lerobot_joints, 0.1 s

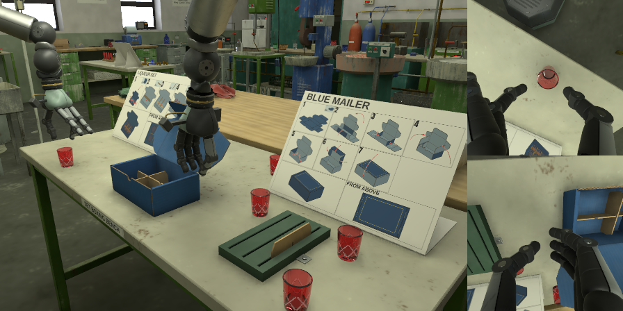R joints 97 44 -116 113 -62 -1 67, 469 -190 913, 1 12 -99, 1 99 12, 15, tips 0 -17 145, 23 16 147, 0 15 147, -23 15 147. L joints 99 80 -123 119 -64 -6 60, 374 391 888, 1 -10 -100, -41 91 -9, 60, tips 0 40 145, 23 -103 129, 0 -38 146, -23 -98 133. Torso joints 794. Base. Camera -23 -822 1220, 65 68 -33, 72 -69 -1
{"right_j1.pos": 96.8, "right_j2.pos": 44.4, "right_j3.pos": -116.0, "right_j4.pos": 112.5, "right_j5.pos": -61.9, "right_j6.pos": -1.1, "right_j7.pos": 66.7, "right_grip.pos": 12, "right_thumb_x.pos": 0.0, "right_thumb_y.pos": -17.4, "right_thumb_z.pos": 145.1, "right_index_x.pos": 23.0, "right_index_y.pos": 15.5, "right_index_z.pos": 147.0, "right_middle_x.pos": 0.0, "right_middle_y.pos": 15.4, "right_middle_z.pos": 146.9, "right_ring_x.pos": -23.0, "right_ring_y.pos": 15.2, "right_ring_z.pos": 146.8, "left_j1.pos": 99.4, "left_j2.pos": 79.9, "left_j3.pos": -123.2, "left_j4.pos": 119.3, "left_j5.pos": -64.3, "left_j6.pos": -5.8, "left_j7.pos": 60.4, "left_grip.pos": 48, "left_thumb_x.pos": 0.0, "left_thumb_y.pos": 39.8, "left_thumb_z.pos": 144.8, "left_index_x.pos": 23.0, "left_index_y.pos": -103.0, "left_index_z.pos": 128.7, "left_middle_x.pos": 0.0, "left_middle_y.pos": -37.9, "left_middle_z.pos": 146.4, "left_ring_x.pos": -23.0, "left_ring_y.pos": -97.8, "left_ring_z.pos": 133.4, "t1.pos": 794.5, "forward.pos": 0.0, "left.pos": 0.0, "turn_left.pos": 0.0}

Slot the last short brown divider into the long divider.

{"right_j1.pos": 99.8, "right_j2.pos": 51.0, "right_j3.pos": -119.5, "right_j4.pos": 111.1, "right_j5.pos": -61.9, "right_j6.pos": 0.9, "right_j7.pos": 58.6, "right_grip.pos": 12, "right_thumb_x.pos": 0.0, "right_thumb_y.pos": -17.8, "right_thumb_z.pos": 145.1, "right_index_x.pos": 23.0, "right_index_y.pos": 14.9, "right_index_z.pos": 146.9, "right_middle_x.pos": 0.0, "right_middle_y.pos": 15.2, "right_middle_z.pos": 146.9, "right_ring_x.pos": -23.0, "right_ring_y.pos": 15.0, "right_ring_z.pos": 146.8, "left_j1.pos": 99.8, "left_j2.pos": 80.1, "left_j3.pos": -123.0, "left_j4.pos": 119.5, "left_j5.pos": -64.9, "left_j6.pos": -5.6, "left_j7.pos": 60.6, "left_grip.pos": 48, "left_thumb_x.pos": 0.0, "left_thumb_y.pos": 39.6, "left_thumb_z.pos": 144.8, "left_index_x.pos": 23.0, "left_index_y.pos": -103.2, "left_index_z.pos": 129.1, "left_middle_x.pos": 0.0, "left_middle_y.pos": -38.4, "left_middle_z.pos": 146.6, "left_ring_x.pos": -23.0, "left_ring_y.pos": -102.0, "left_ring_z.pos": 129.1, "t1.pos": 791.4, "forward.pos": 0.0, "left.pos": -0.1, "turn_left.pos": 0.0}
